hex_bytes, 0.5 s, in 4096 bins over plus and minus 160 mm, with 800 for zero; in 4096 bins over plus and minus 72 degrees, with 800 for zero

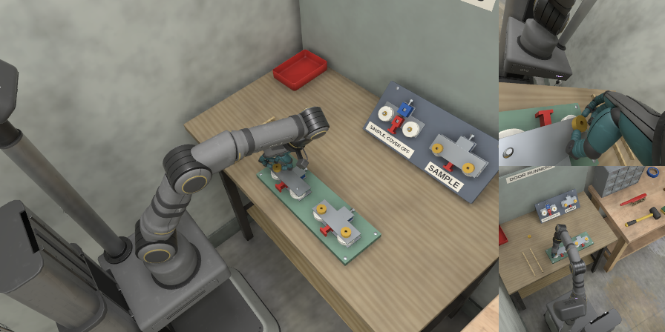R -68 849 667, 0 100 0, -94 0 33, 16, tips 14 20 90, 14 59 92, 5 37 62. Base. Camera 891, -13 77 62, 99 17 0

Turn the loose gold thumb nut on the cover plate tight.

8087FD7F78017FD7FAE5280D8368007FD7C07FF800800800800800800
